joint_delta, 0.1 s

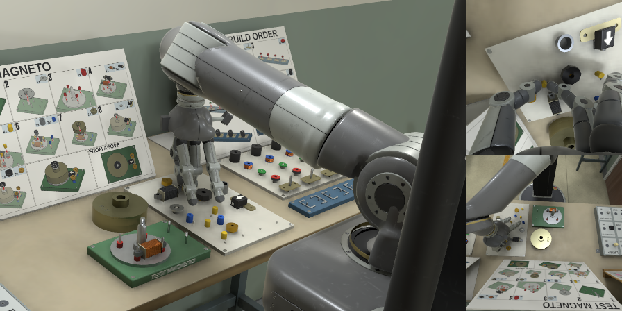R joints -12 77 -62 66 38 88 127, 705 -204 25, -6 2 -100, -94 34 6, 8, tips 0 -17 176, 30 119 162, 0 15 177, -30 117 163. Torso joints 788. Camera -412 871 778, 62 -68 -40, -70 -71 11

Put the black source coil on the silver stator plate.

R500499500500499501500492t500503499i500502498m500497500r500503497
